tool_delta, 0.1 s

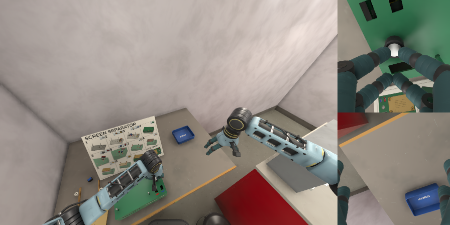R 257 518 282, 0 100 0, -100 0 0, 112, tips 19 -66 131, 19 66 131, -19 66 131, -19 -66 131. L -75 682 223, -1 100 9, -99 0 -11, 7, tips 19 12 131, 19 -11 131, -19 -8 131, -19 6 131. Base. Head 0 43. Camera 785, 0 68 73, 100 0 0

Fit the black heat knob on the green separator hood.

R500500500500500500500t500500500i500500500m500500500r500500500 L500500500500500500493t500495498i500507497m500507496r500492496 B500500500
